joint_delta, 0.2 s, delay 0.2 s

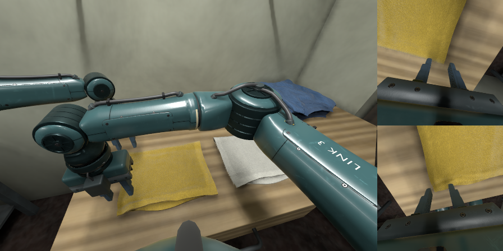R joints 95 -19 -89 84 95 -94 90, 290 171 854, 2 -8 -100, 23 -97 8, 39. L joints 110 48 -112 104 104 -77 -114, 455 212 850, 0 -6 -100, -23 97 -6, 40. Torso joints 260. Base. Head 0 38. Camera 116 0 1201, 79 0 -62, 0 -100 0

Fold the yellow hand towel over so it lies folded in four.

R506500507499505495499500 L506500504499506492499500 T480 B500500500
